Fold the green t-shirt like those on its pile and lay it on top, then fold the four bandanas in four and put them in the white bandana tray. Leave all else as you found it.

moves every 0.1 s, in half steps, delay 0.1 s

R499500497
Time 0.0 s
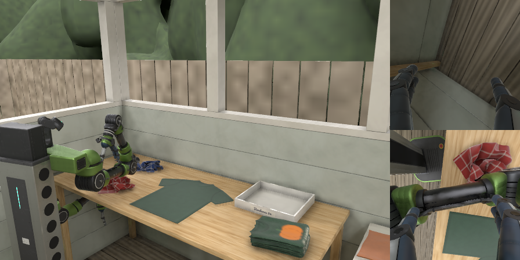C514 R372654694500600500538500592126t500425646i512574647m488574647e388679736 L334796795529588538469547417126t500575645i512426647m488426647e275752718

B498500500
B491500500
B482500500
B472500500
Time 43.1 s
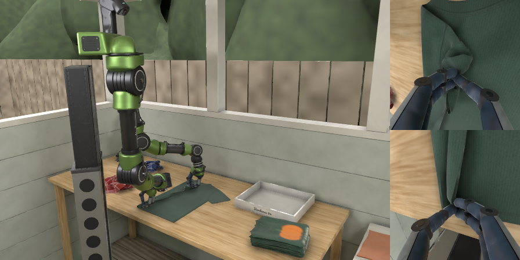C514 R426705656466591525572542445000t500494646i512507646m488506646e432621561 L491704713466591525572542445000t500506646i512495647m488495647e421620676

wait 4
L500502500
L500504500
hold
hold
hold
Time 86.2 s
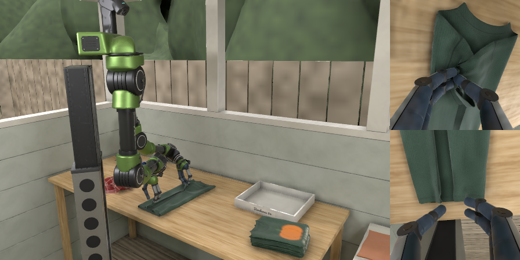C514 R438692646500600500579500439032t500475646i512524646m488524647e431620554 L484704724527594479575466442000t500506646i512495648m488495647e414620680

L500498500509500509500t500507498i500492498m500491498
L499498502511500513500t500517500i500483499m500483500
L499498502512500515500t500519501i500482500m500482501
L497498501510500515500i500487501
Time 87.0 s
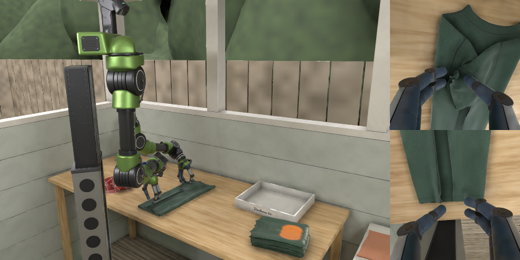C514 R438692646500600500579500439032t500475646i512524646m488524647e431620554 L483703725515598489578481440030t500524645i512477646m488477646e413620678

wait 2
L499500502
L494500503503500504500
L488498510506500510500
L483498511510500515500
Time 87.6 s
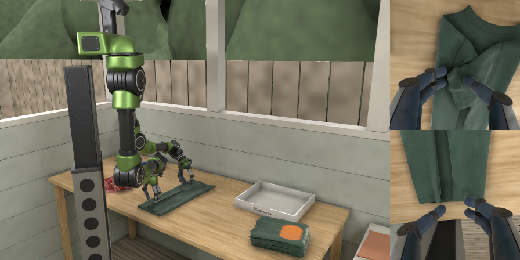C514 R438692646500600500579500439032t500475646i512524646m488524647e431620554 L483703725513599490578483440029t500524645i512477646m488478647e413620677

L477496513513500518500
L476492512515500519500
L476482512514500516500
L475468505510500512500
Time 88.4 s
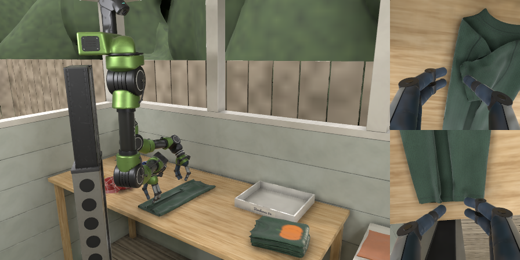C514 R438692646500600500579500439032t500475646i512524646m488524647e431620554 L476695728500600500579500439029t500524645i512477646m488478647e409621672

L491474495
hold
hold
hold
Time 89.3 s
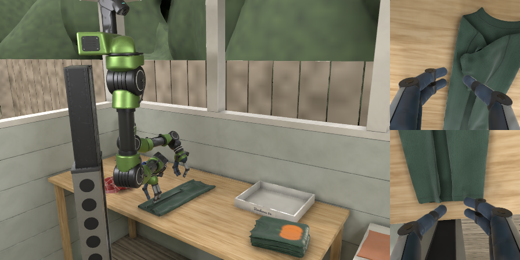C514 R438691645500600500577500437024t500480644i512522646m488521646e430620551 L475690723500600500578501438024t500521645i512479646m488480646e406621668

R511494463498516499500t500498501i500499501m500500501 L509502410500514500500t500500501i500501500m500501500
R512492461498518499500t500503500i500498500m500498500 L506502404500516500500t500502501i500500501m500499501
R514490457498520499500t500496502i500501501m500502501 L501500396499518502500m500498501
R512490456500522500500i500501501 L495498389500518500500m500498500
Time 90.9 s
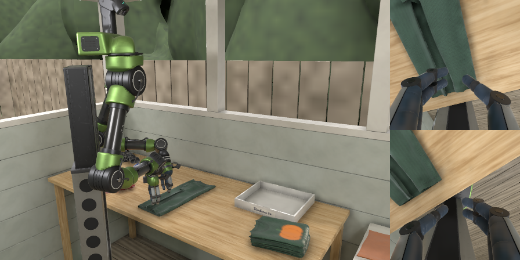C514 R444680617500600499539499408025t500479646i512521647m488520646e414610524 L455682656499600503543503410025t500522646i512479647m488480646e362609671

R502476467500518500500 L422468452496522500500
R501478469500518500500 L424468460497522501500
R501478473500516500500 L429468467497520501500
R500480475500516500500 L434468474497518501500
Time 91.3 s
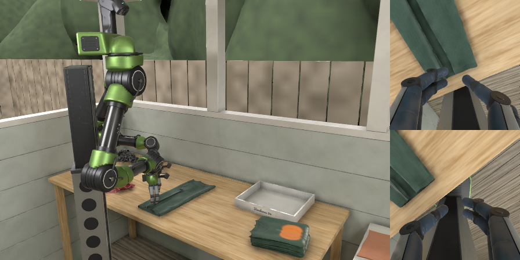C514 R444676612500600499531499405025t500479646i512521647m488520646e411608520 L444678649500600501533501406025t500522646i512479647m488480646e356604680

R500486482 L452478484497514501500
hold
L488496496
hold
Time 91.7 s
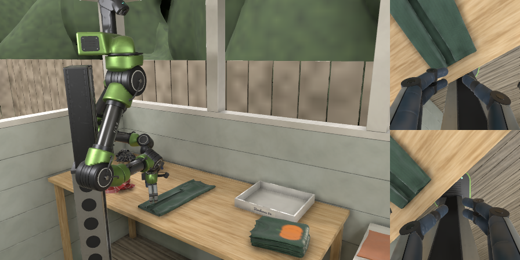C514 R444673609500600499524499403025t500479646i512521647m488520646e408605517 L436673646500600500524500403025t500522646i512479647m488480646e352600690

L500500500500500500500
hold
L500502500
B501500507
B503499518
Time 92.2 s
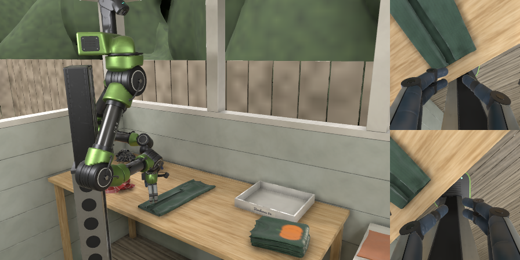C514 R444673609500600499524499403025t500479646i512521647m488520646e408605517 L435673646500600500524500403025t500522646i512479647m488480646e351599690

B505498532
R502502501 B507497545
B509496557
B510496565
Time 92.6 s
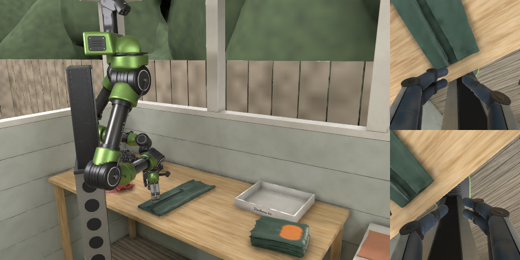C514 R447673613500600499534499406025t500479646i512521647m488520646e423605519 L434673649500600500534500406025t500522646i512479647m488480646e345599683

B511496572
B512496577
B513495580
B512495579
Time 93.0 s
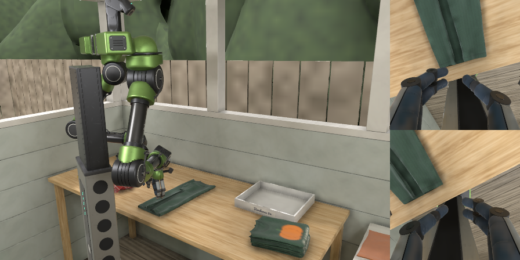C514 R450673621500600499550499414025t500479646i512521647m488520646e441605523 L431673653500600500551500414025t500522646i512479647m488480646e338599673

B511496576
B511497570
B510497562
B508497552
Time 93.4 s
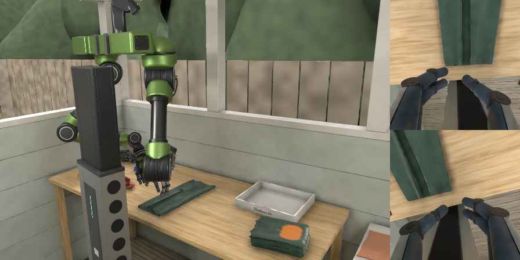C514 R453673631500600499568499427025t500479646i512521647m488520646e465605533 L427673658500600500568500427025t500522646i512479647m488480646e332599657

R501502503502500501500 B506497541
B504498528
B502499514
hold
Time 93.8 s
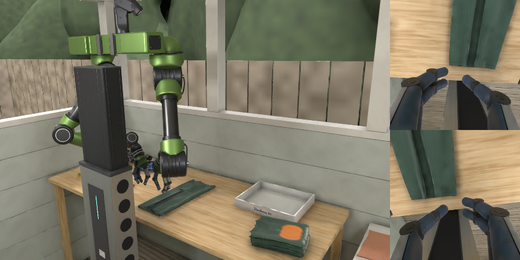C514 R453673637500600500577500436025t500479646i512521647m488520646e477605541 L424673661500600500577500436025t500522646i512479647m488480646e330599648

hold
hold
hold
R500504500 L500504500
R500514500e500512500 L500514500e500512500
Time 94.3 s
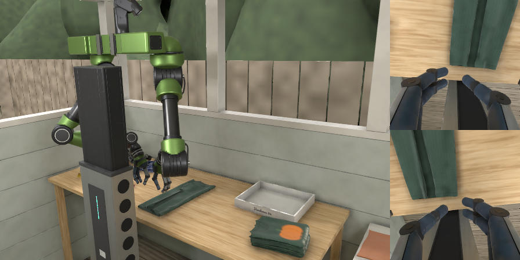C514 R453673637500600500577500436025t500479646i512521647m488520646e478605542 L423673661500600500577500436025t500522646i512479647m488480646e330599647

R500530500e500528500 L500530500e500528500
R500550500e500546500 L500550500e500546500
R500564500e499556502 L500564500e502556501
R500570500e499560502 L500570500e502560501
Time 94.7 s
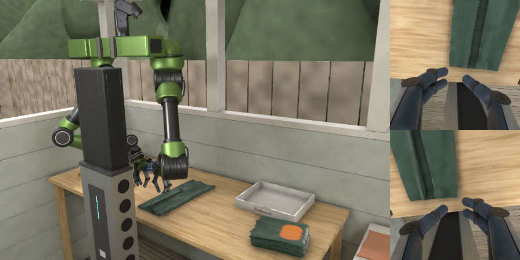C514 R453678637500600500577500436025t500479646i512521647m488520646e478608542 L423678661500600500577500436025t500522646i512479647m488480646e330602647

R499566502e499560502 L500568500e503560499
R499562502e499560502 L500562500e501558498
R499560502e500558500 L499560502e501558498
R500552500e500558500 L499552502e498556499
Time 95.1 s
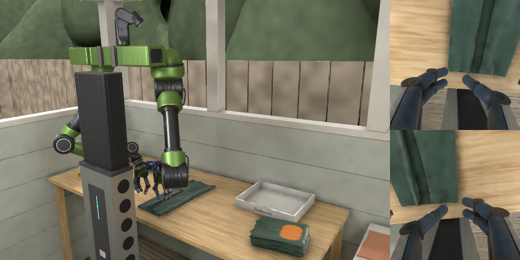C514 R453689637500600500577500436025t500479646i512521647m488520646e478620542 L423689661500600500577500436025t500522646i512479647m488480646e330614647

R502538501e499548497 L500538500e498548499
hold
hold
hold
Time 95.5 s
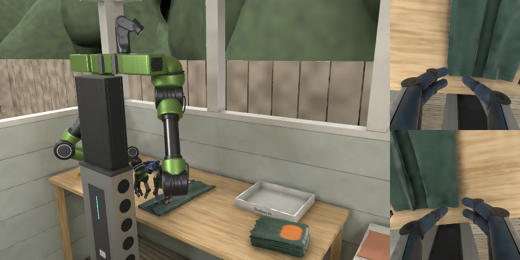C514 R453694637500600500577500436025t500479646i512521647m488520646e478625542 L423694661500600500577500436025t500522646i512479647m488480646e330619647

hold
R500504500t500499500m500501500 Lm500499500
R498512499502500501500t500496500i500503500m500504500 L500512500499500497500t500503500i500497500m500497500
R494520499503500504500 L498520499497500496500
R492532498504500505500 L496532500494500494500
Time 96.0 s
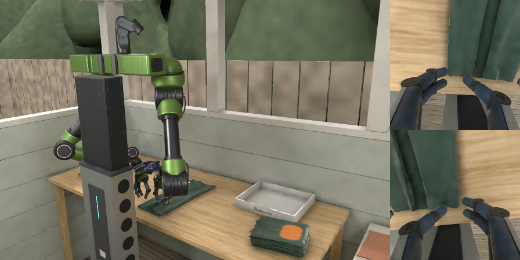C514 R453694637500600500577500436028t500477646i512522647m488522646e478626542 L423694661500600500577500436028t500523646i512478647m488478646e330620647

R490538497505502507500m500501500 L494538499493500492500
R490542497507502508500 L493542496493500492500m500499500
R488544496509502509500 L493544496494502490500
R489542499507500508500 L495540497493502492500
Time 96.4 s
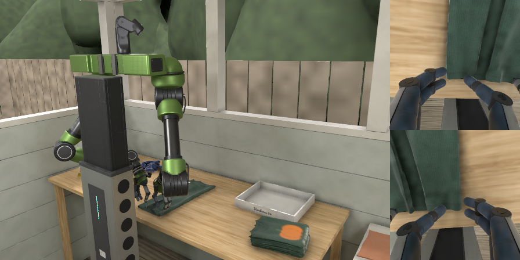C514 R451700637496600503577505436032t500475646i512524647m488524646e478625541 L423700660504600496577495436031t500525646i512477647m488477646e331620642

R491536500505500507500 L496536498493500492500
R496524500504500505500 L498524499
hold
R498506499
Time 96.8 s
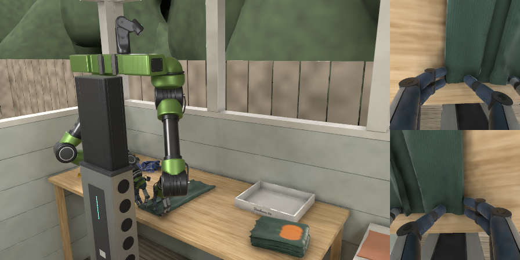C514 R450705637493600506576510436032t500475646i512524647m488524646e477625541 L422705660508599493576490436031t500525646i512477647m488476646e335620635

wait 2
L500502500
hold
R500504500 L500504500
R499506502 L500506500
R499508502 L500508500
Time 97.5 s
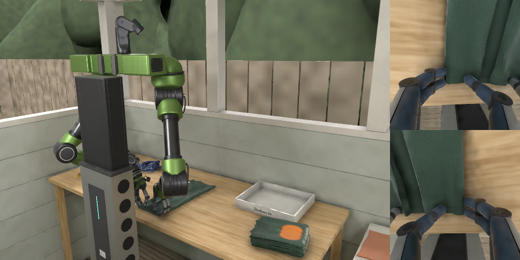C514 R449705636492599507576510436032t500475646i512524647m488524646e477625540 L422705660508599493576489436031t500525646i512477647m488476646e335620635

R499510502 L500510500
L500510500
R500510500 L500510500
R500508500 L503508499
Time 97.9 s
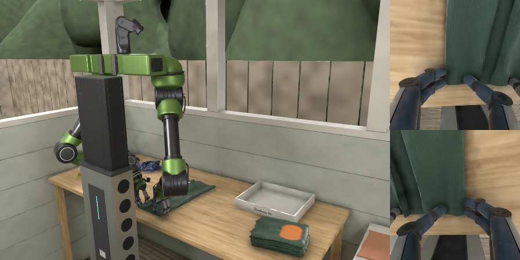C514 R449706637492599507576510436032t500475646i512524647m488524646e478625541 L422706660508599493576489436031t500525646i512477647m488476646e335620635

R499510502 L501510498
R499508502 L501510498
R499508502 L500510500
hold
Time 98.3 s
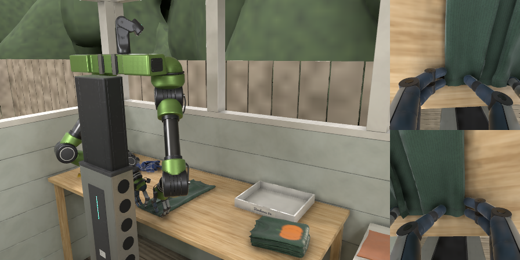C514 R449707637492599507576510436032t500475646i512524647m488524646e478625541 L422707660508599493576489436031t500525646i512477647m488476646e335620636

hold
L500508500500502500500i500499500
hold
R500506500 Lt500501500
Rm500500501 Lm500499501
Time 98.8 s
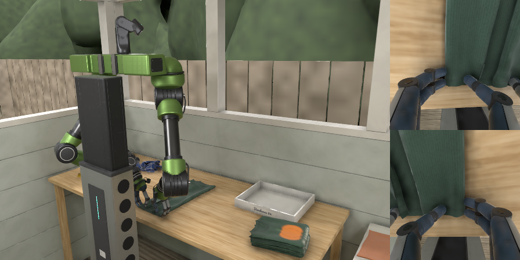C514 R449707637493600507576510436032t500475646i512524646m488524646e478625541 L422707660508599494576490436031t500525646i512477646m488477646e335620636

Rt500504500i500496501m500497501 Lt500496500i500503501m500503501
R499506502t500505500i500495500m500496500 L503506499t500495500
R498506504t500505500m500495500 L504508497t500495500i500504501m500504501
R495506504t500505500i500494500m500495500 L505508496t500495500i500505500m500505500
